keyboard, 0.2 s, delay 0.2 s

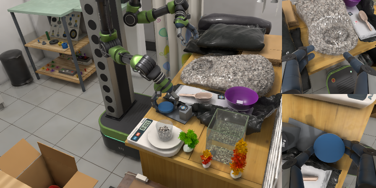R 41 784 964, 4 99 -12, -97 7 23, 70, tips 0 -44 145, 12 42 144, -12 43 145. L 233 653 1430, 39 74 -54, -81 0 -59, 75, tips 0 47 146, 12 -45 147, -12 -45 147. Base. Camera 1504, -6 58 81, 99 10 0

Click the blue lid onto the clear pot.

R> a1 r33 s5 j1 x16 thumb 0 1 0 index 0 -1 -1 middle 0 -1 -1
